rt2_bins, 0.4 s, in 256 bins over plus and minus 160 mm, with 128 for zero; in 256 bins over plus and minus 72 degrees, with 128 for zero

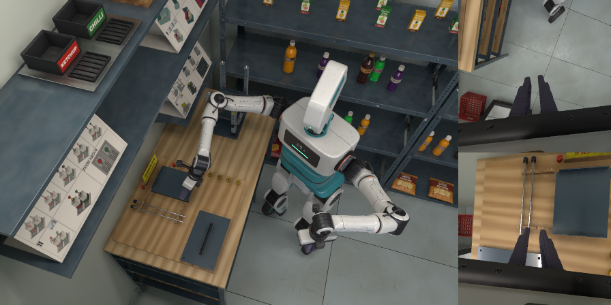R 635 -260 156, 37 -16 -91, -86 -43 -27, 22. L 442 331 325, -2 0 -100, -85 53 2, 16. Base. Camera 986 489 1727, -36 -42 -83, -75 66 -1

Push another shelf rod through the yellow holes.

0 171 96 81 125 124 133 212 128 128 128 128 128 128 223 128 128 128
